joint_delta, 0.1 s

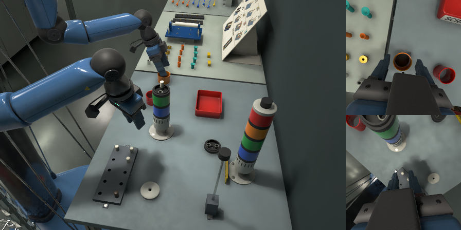R joints -24 -6 116 8 -97 -27, 400 -42 974, 15 21 -97, 80 -60 0, 28. L joints 31 -6 99 12 -74 -34, 437 375 886, 37 -2 -93, -4 -100 0, 68. Torso joints 815. Base. Camera 544 -560 1503, -5 72 -69, 100 9 2

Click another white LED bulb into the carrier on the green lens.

R534453479504565474500 B500500500
